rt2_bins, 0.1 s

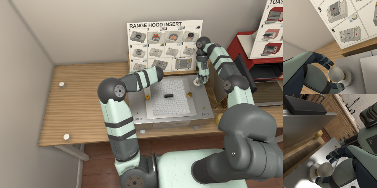R 549 -191 177, 0 2 -100, -99 -11 0, 47, tips 12 10 104, 20 68 105, 5 69 106, -8 34 55. L 545 183 180, 0 0 -100, -78 -63 0, 47, tips 12 -10 105, 20 -69 106, 5 -69 105, -9 -34 55. Base. Camera 28 199 975, 48 -5 -87, -7 -100 1

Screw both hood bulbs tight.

0 128 128 128 128 128 128 106 128 128 128 128 128 128 128 128 128 128 128 128 128 128 128 128 128 128 108 128 128 128 128 128 128 128 128 128 128 128 128 128 128 128
